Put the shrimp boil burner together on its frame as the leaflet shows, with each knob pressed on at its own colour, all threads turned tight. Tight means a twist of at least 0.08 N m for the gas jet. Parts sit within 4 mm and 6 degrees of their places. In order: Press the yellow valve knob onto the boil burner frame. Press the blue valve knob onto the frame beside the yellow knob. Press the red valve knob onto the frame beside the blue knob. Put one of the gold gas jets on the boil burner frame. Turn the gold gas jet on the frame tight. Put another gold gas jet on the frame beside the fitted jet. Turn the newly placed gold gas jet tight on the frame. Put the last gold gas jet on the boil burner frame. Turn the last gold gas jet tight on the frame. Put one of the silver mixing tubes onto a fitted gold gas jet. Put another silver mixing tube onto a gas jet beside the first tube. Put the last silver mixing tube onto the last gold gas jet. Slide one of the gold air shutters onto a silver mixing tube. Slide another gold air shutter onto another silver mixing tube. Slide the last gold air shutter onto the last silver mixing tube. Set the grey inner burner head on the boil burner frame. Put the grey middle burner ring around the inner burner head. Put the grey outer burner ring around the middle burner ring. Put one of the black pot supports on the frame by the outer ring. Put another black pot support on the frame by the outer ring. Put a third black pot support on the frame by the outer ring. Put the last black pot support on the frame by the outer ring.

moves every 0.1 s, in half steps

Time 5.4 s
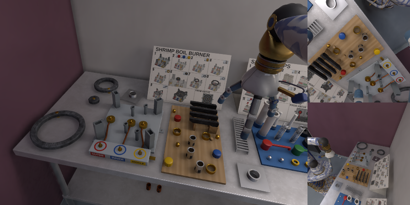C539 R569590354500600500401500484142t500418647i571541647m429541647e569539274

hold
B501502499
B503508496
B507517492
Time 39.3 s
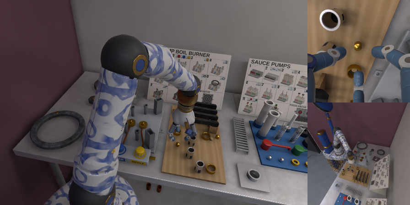C539 R535655391499600500409499542045t500469647i527515647m473515646e488547343

hold
hold
hold
R500510500t500504500i496498500m503498500
R500522500t500505500m508496500
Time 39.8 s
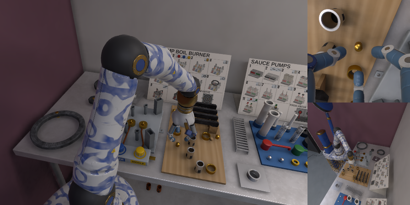C539 R535656392500600500409500543044t500470647i526515647m474515646e488547344

R500536502t500505500i495497500m504498500
R500544502t500505500i495497500m504498500
R502540500500500498500t500504500i496497500m503498500
R502532498t500503499i495497498m505497499
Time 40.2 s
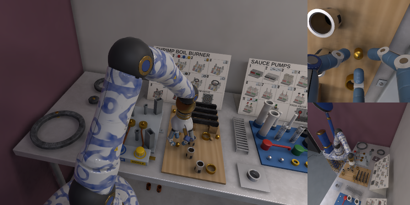C539 R535665392500600500409500542031t500477647i520512647m479512646e490550348

R500522500t500511496i486492494m514492494
R500516500t500502499i498499499m501499499
R500508500500500500500t500506498i493496497m506496497
Rt500495503i507504504m493504504
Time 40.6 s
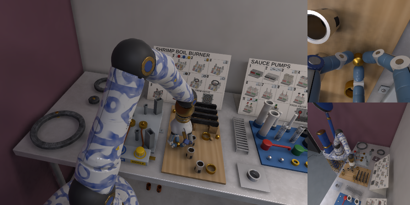C539 R535668392501600500409501542017t500483644i514508644m486508644e492551349

Rt500496502i505503503m495503503
Rt500495502i506504503
Rt500502501i499499501m501500501
Rt500505500i495497500m504498500
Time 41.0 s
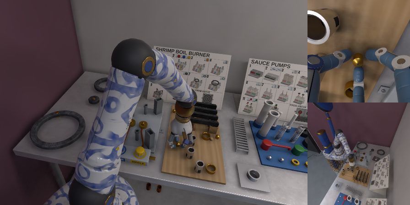C539 R535668392501600500409501542026t500479647i518511647m482511647e492551349

hold
Rt500506500i494497500m505497500
Rt500502500i498499500m502498500
Rt500505498i494497497m506497497
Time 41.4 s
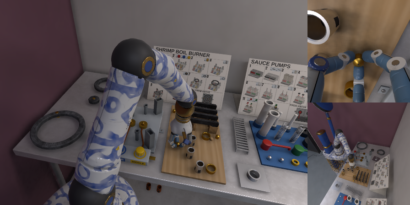C539 R535668392501600500409501542015t500485647i513508647m486508647e492551349

Rt500508495i488493493m511494494
Rt500511494i486492491m513492492
R500496500t500511494i486491491m514492492
R498474504500498500500i485491491
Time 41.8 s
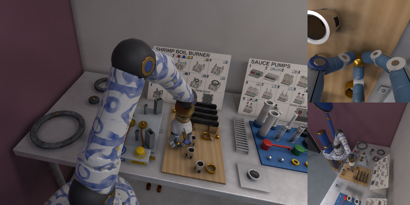C539 R535668392501600500409501542012t500486646i511507646m487507646e492551349

R491452513500490500500t500511494m515492491
R472444541500466500500t500512494i485491491m515491491
R452450572498440500500i484490490m516491490
R440470577498426500500
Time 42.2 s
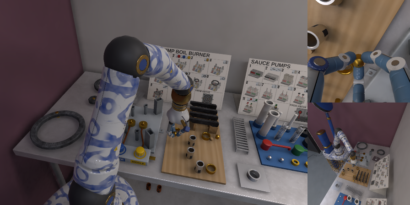C539 R530658400501600500402501520011t500486646i511507646m488507646e488549347

R437486569500420500500
R436494557500420502500
R435496551500418502500
R430500544500418502500
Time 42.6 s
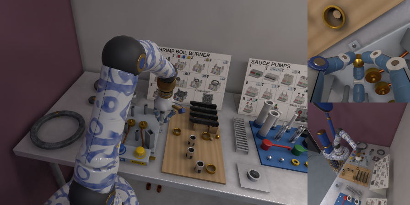C539 R516656413500600499408500461011t500486646i511506646m488507646e486550350

R428500536500420500500
R423500529500420500500e481500506
R414500524500420502500
R403504515500422502500
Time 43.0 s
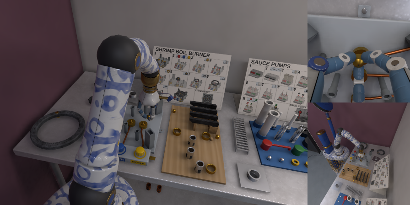C539 R499656420500600499446500416011t500486646i511506646m488507646e483551352

R400510509500428502500
R420518503500448500500e496502504
R450524500500470500500e509506507
R478516498
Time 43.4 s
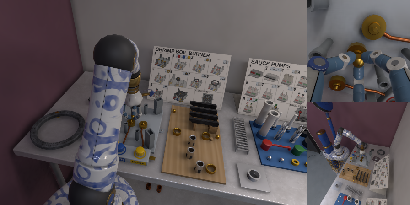C539 R483659421501600499482500402011t500486646i511506646m488507646e482551354

R492506499500498502500
hold
hold
hold
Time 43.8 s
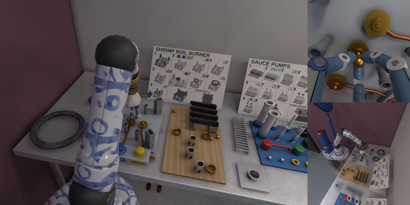C539 R481660421500600500485500401011t500486646i511506646m488507646e482551354

hold
R500504500
R500508500i485491490m515491491e508504503
R500510500e513504505
R500510500500506500500e511504505
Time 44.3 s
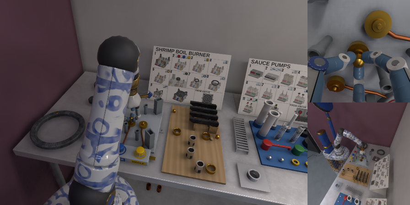C539 R481662421500600500485500401011t500486646i511506646m488507646e483552354

R500508500502534500500
R500502500502566500500t500511494i486491491
R500502500500594500500
R500502500500612500500m514492492
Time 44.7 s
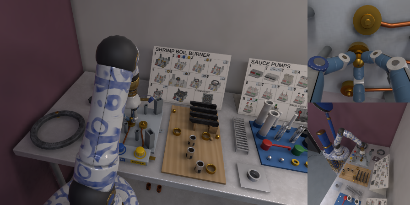C539 R481662421500600500445500417011t500486646i511506646m488507645e482552355

R500502500500620500500
R500502500500620500500
R500502500500620500500
R500502500500620500500
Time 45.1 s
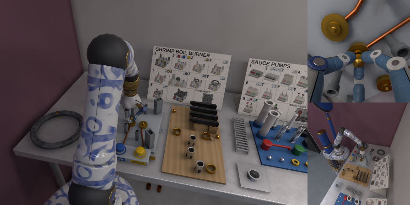C539 R481662421500600500401500489011t500486645i512506646m488507645e477551355

R500502500500622500500
R502502500500620500500
R502502500500618500500
R502502500500620500500
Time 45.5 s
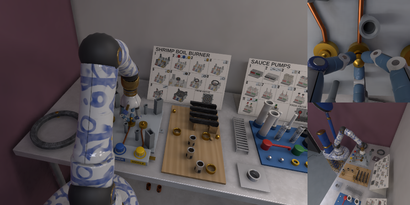C539 R481663421500600500428500570011t500486645i512506646m488508645e472551356

R500502500500620500500e468504504
R500502500500620500500t500511495m513490492
R500502500500620500500
R502502500500620500500
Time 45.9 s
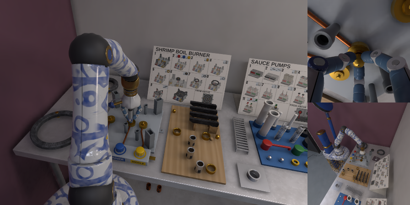C539 R481663421500600500497500600011t500486645i512506646m488508645e466552357

R502502500500620500500
R500502498500620500500
R500502498500620500500
R500502498500620500500
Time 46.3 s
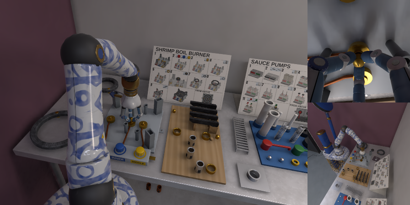C539 R481663421499600500582501558011t500486646i512506646m488507645e461553358

R500502498500620498500e460510506
R500502498500620498500i484493491m512490492
R500502498500620500500
R500502498500620500500
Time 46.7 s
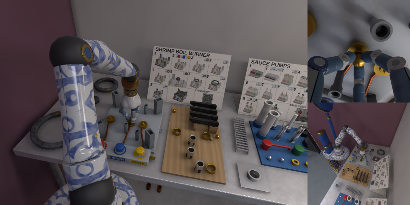C539 R481663421500600500596500474011t500486646i512506646m488507645e453555359

R500502500500620500500
R500502500500620500500
R500500498500620498500
R500498498500620498500e449526510
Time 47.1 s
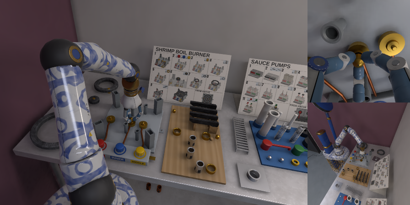C539 R481663421500600500542500409011t500486646i512506646m488507645e446558360

R500496500500620500500
R500494500500610500500i486492492e453530509
R500494500500570500500
R500494500500526500500
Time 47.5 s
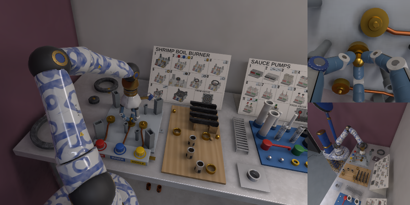C539 R481663421500600500472500404012t500486646i512506646m488507646e437564363

hold
hold
R500498500500500500500
hold
hold
hold
R500500500
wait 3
R500498500m512491492
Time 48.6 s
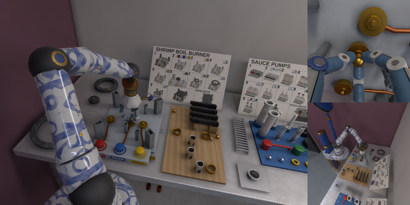C539 R481663421500600500467500405011t500486646i512506646m488507646e437564363

R500496500500494500500t500506498i493496497m506496497
R500494500500484498500t500499500i500500501m500500501
R500490500500460498500i501500500m499500500
R500488500500432500500t500498499i501500499m499501499
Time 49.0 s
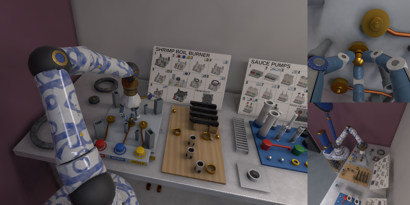C539 R481662421501600500482500402015t500484646i513507647m486507647e438563362

R500488500500406502500t500498500i502501499m499501499
R500488500500390500500t500497500i502501499m498502499
R500492500500384500500t500498500m498501500
R500496500500382500500i502502500
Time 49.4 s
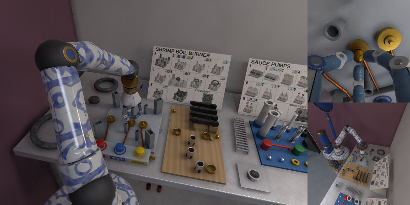C539 R481660421500600500555500416019t500482646i515508646m485509645e446557359

R500500500500382500500t500499501i502502501m499501501
R500500500500384500500m499501501
R500500500500384500500m499501501
R502500500500382500500e528490495
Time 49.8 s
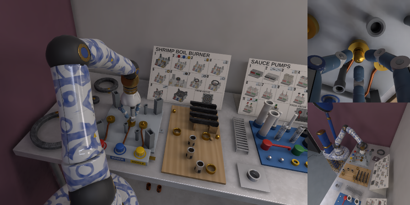C539 R481660421500600500599500489023t500481647i517510647m483510646e454554357

R500498498498382500500
R500498500498382500500
R500498500500382500500
R500500500500382500500
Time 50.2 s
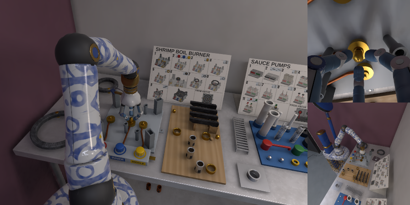C539 R481659421500600500573500569023t500481647i517510647m483510647e460552356

R500500500500382500500
R500500500498382500500
R500500500498382500500
R500500500500382500500
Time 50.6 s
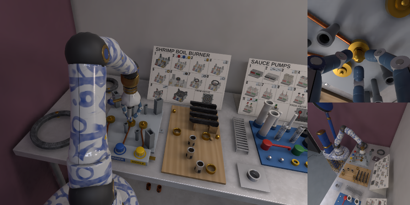C539 R481660421500600500494500600023t500481647i517510647m483510647e466551355

R502500500500384500500
R502498500500384500500
R500498500498382500500e516500498
R500500500498382500500
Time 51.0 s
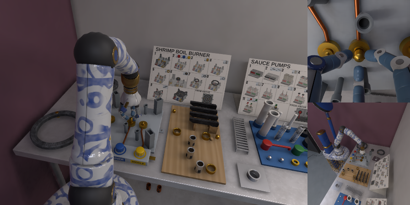C539 R481659421500600500420500560023t500481647i517510647m483510647e470551354

R498502500500382500500
R500500500500382500500
R500498500500382500500
R500500500500382500500
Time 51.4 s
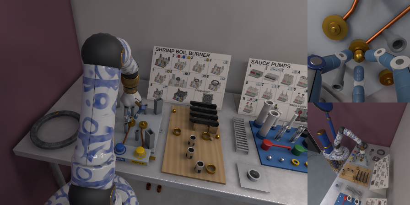C539 R481659421500600500401500487023t500481647i517510647m483510647e475551354

R500504500500384500500
R500508500500382500500
R500510500500384500500
R500512498500390500500
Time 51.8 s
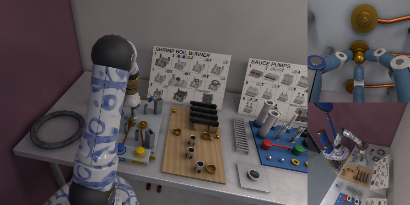C539 R481661421500600500455500411023t500481647i517510647m483510647e481551354

R500508498500430500500
hold
R500500500500496500500
hold
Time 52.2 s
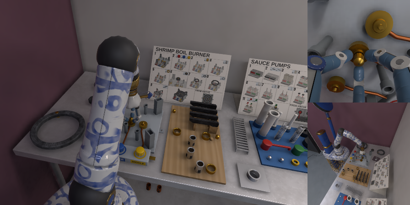C539 R481662421500600500485500401023t500481647i517510647m483510647e483552354

hold
Rt500504500i497498500m503498500
Rt500506500i495497500m504497500
Rt500506500m505497500
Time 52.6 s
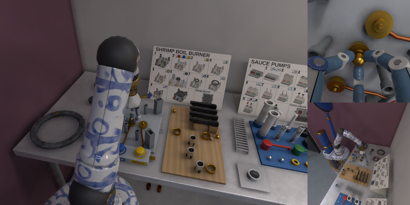C539 R481662421500600500485500401016t500485647i514508647m486508647e483552354

Rt500502499i498498499m502499499
Rt500506497i493495496m507496496
Rt500511494i487492492m513493492
R500498500500506500500t500513494i485492491m514492492
R500498500500534500500t500512494i485492491m514492492
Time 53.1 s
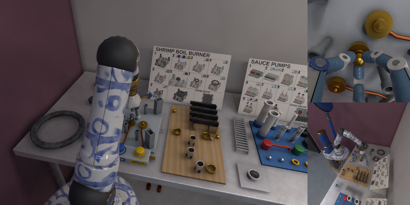C539 R481662421500600500480500402012t500487646i512507646m488507646e483552355

R500498500500568500500
R500498500500596500500t500512494
R500498500500610500500m514491492
R500498500500616500500
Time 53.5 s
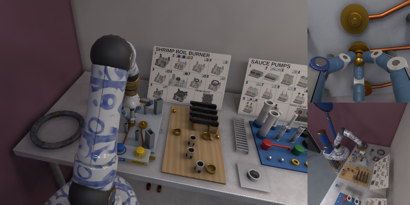C539 R481662421500600500421500439011t500487646i512507646m488507646e479552355

R500498500500618500500
R500498500500620500500
R500498500500620500500
R500498500500618500500
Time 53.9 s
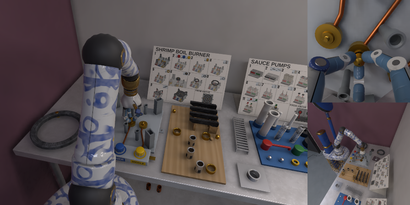C539 R481662421500600500403500523011t500487646i512507646m488507646e474552356

R500498500500618500500
R500498500500618500500e468500504
R500498500500620500500
R500498500500620500500
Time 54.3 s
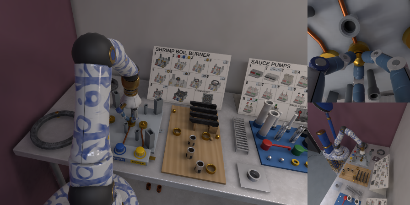C539 R481662421499600500446500584011t500487646i512507646m488507646e468552356

R500498500500618500500
R500498500500618498500
R500498500500618498500
R500498500502618500500
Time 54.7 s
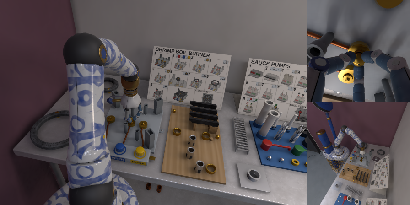C539 R481662421500600500540500592011t500487646i512507646m488507646e463552357

R500498500502620500500
R500498500500618500500
R500498500500618500500
R500498500500618500500m513490491e462512506
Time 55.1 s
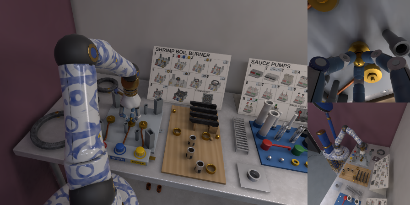C539 R481662421500600500596500527011t500487646i512507646m488507646e457554358

R500498500500618500500
R500498500500618500500
R502498500500618500500
R500498500500620498500
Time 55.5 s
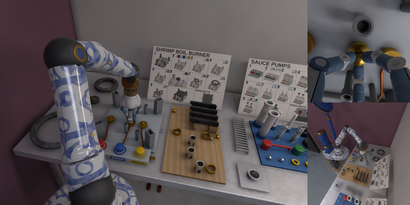C539 R481663421499600500582500443011t500486646i512507646m488507646e450557360

R500498500500618498500
R500498500500618500500
R500498500500618500500
R500498500500618500500e457528511
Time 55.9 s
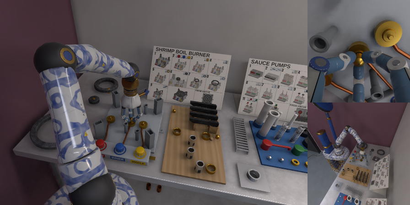C539 R481663421500600500509500400011t500487646i512507646m488507646e442561361

R500498500500610498500
R500498500500570498500
R500498500500526500500
hold
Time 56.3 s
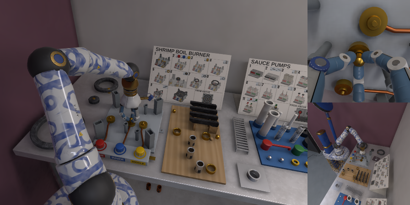C539 R481663421500600500467500406011t500487646i512507646m488507646e436565363

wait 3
R500496500
hold
hold
R500496500500496500500t500506497i492496496m507495496
R500496500500486500500t500499500i499500500m501500500
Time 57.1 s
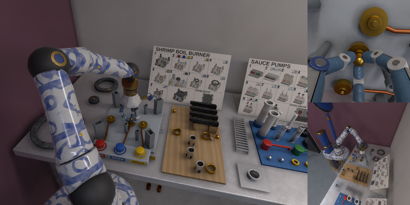C539 R481663421500600500470500405012t500486646i512507646m488507646e437565363

R500492500500458500500i501500500m499500500
R500488498500430500500t500499500i501500500m499501500
R500486498500406500500t500498500i501500499m499501499
R502486500500390500500t500497499i502501499m498502499
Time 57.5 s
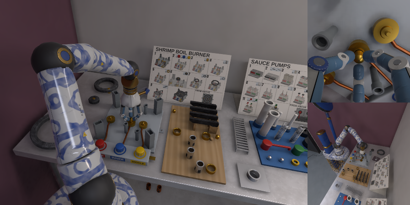C539 R481661421500600500516500401016t500484647i514508646m486508646e441560361

R502492500500384500500t500496500
R500496500500382500500i503501500m497501500
R500498500500384500500i502501501m498501501
R500500500500384500500
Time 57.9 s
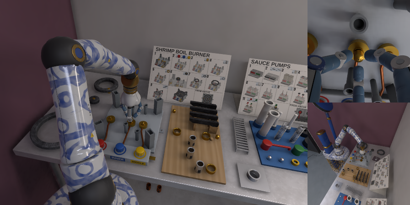C539 R481659421500600500590500457022t500481647i517509646m483509646e450556358

R500500500498382500500e530488495
R500500500498382500500
R500498500500382500500
R502498498500382502500
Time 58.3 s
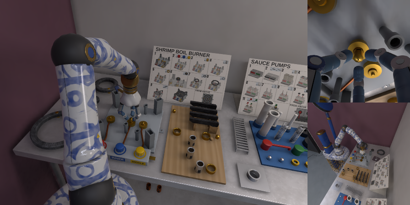C539 R481659421500600500591500542023t500480647i517510647m483510646e456553357

R500500498500382500500
R500500500500384500500
R500498500498384500500
R500498500498382500500
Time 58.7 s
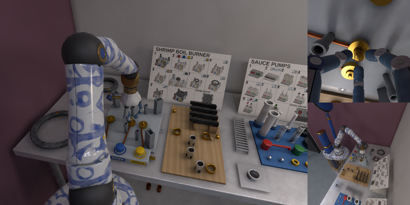C539 R481659421500600500526500597023t500480647i517510647m483510646e463551355

R500500500500382500500e518498498
R500500500500384500500
R500500500500384500500
R502500502500382500500
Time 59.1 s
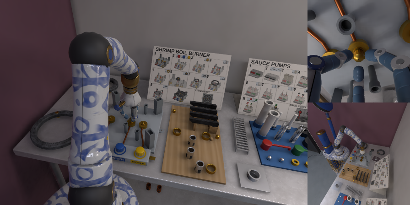C539 R481659421500600500443500582023t500480647i517510647m483510646e467551355

R500500500498382500500
R500500500498382500500
R500500500500382500500
R500500500500382500500
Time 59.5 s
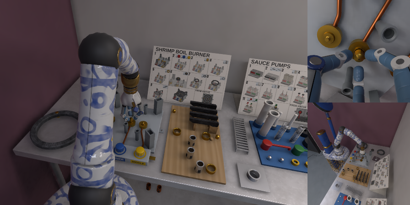C539 R481659421500600500400500509023t500480647i517510647m483510646e473551354

R500500500500382500500
R500500500500382500500
R500502500500384500500
R500506500500384500500
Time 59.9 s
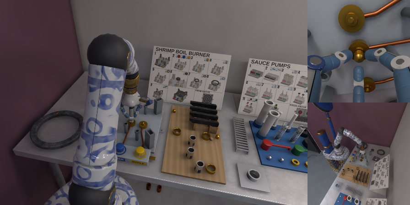C539 R481660421500600500422500438023t500480647i517510647m483510646e478551354

R500512500500382500500e517504504
R500512498500390500500e521506504
R500508498500430500500e520504502
hold
